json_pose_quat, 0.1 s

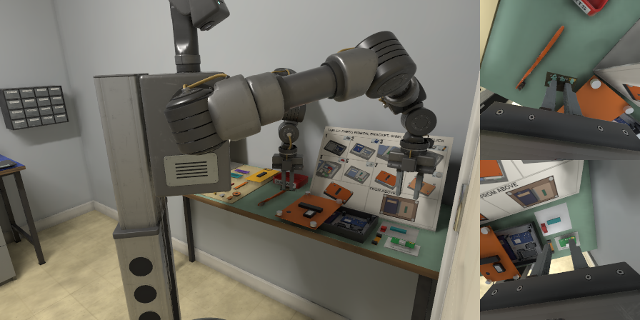R 640 -100 942, 0 0 -100, 67 -74 0, 34. L 376 197 867, 0 -1 -100, 92 -38 0, 15. Base. Camera 83 -805 1299, 11 95 -30, 99 -13 -4
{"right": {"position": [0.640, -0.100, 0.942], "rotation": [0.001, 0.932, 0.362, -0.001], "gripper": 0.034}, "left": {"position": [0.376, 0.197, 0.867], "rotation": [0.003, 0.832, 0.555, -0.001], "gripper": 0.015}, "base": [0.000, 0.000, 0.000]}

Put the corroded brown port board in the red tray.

{"right": {"position": [0.641, -0.100, 0.942], "rotation": [0.002, 0.932, 0.362, -0.001]}, "left": {"position": [0.377, 0.264, 0.867], "rotation": [0.001, 0.803, 0.595, -0.002], "gripper": 0.000}}
